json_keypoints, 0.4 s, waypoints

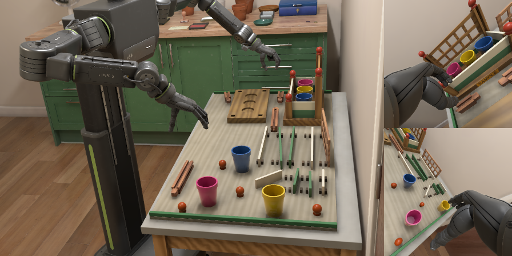R 482 -278 320, 0 0 -100, 77 64 0, 81, tips 13 -10 103, 18 89 104, 3 90 105, -11 90 102, -24 88 86. L 368 633 186, 15 4 -99, -94 -30 -16, 32, tips 13 -17 104, 20 -62 106, 5 -62 105, -8 -33 55, -18 -33 50. Base. Camera 1189 -1333 910, -50 76 -43, 86 51 -10
{"right": {"points": [481.6, -278.6, 439.6, 443.1, -310.6, 319.5, 520.2, -246.0, 319.7], "thumb": [12.5, -10.4, 103.3], "index": [17.7, 89.0, 104.3], "middle": [3.3, 89.6, 105.3], "ring": [-10.5, 89.9, 102.2], "little": [-23.7, 87.9, 85.8]}, "left": {"points": [349.8, 628.4, 304.7, 343.3, 625.3, 182.1, 392.3, 641.0, 190.2], "thumb": [12.9, -17.0, 104.1], "index": [19.6, -61.7, 105.5], "middle": [5.4, -61.7, 105.3], "ring": [-8.2, -33.3, 54.9], "little": [-18.1, -32.8, 50.1]}, "base": [0.0, 0.0, 0.000]}

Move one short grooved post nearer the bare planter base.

{"right": {"points": [481.6, -279.1, 439.5, 443.0, -310.9, 319.3, 520.1, -246.3, 319.6]}, "left": {"points": [368.0, 662.5, 189.5, 367.1, 662.0, 66.7, 416.0, 677.8, 77.5], "thumb": [13.0, -16.3, 104.4], "index": [19.6, -61.8, 105.6], "middle": [5.4, -61.8, 105.3], "little": [-18.0, -32.8, 50.5]}}
